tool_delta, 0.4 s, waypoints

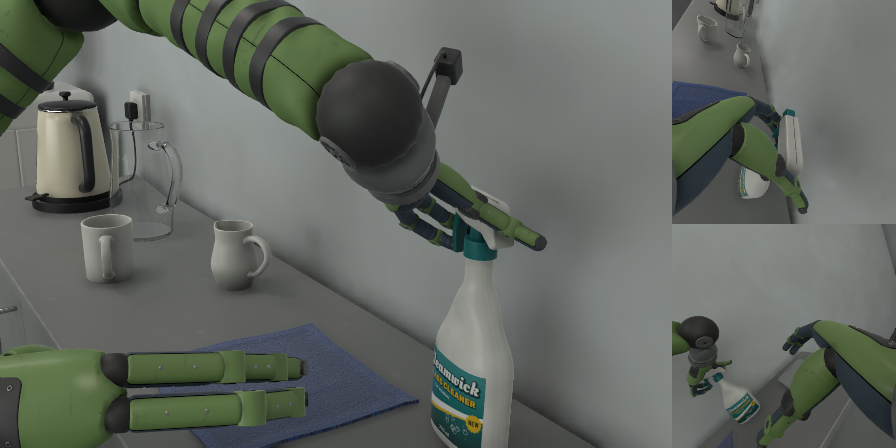R -84 228 411, 51 37 78, 86 -25 -45, 118, tips 15 -28 141, 23 110 144, 6 110 144. L 156 229 711, 78 57 26, 47 -24 -85, 98, tips 15 18 143, 24 -93 144, 6 -98 144. Camera 457, 0 29 96, 100 -1 0

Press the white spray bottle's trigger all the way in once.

R500500500 L496508502498499497435t501452506i497530496m499517498
